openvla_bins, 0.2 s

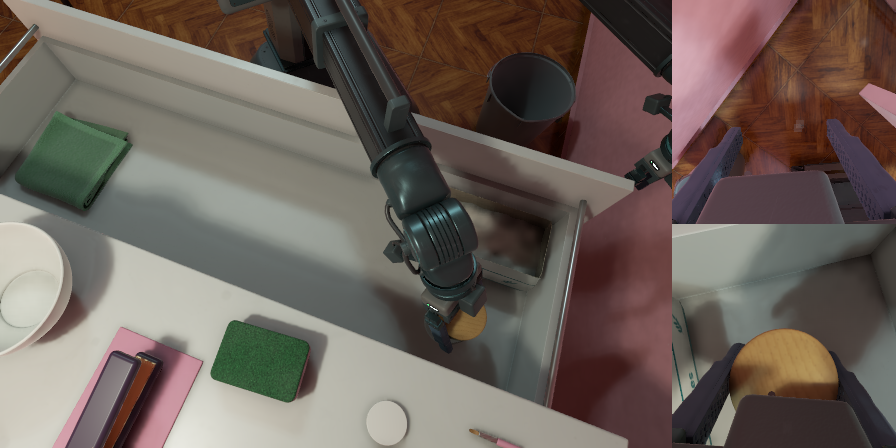R 192 152 623, 33 59 73, -65 71 -28, 73. L 510 -56 729, 0 36 93, -91 38 -15, 80. Camera 707, 0 -37 -93

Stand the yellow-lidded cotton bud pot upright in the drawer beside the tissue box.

128 128 127 128 128 128 226 128 127 128 128 128 128 255
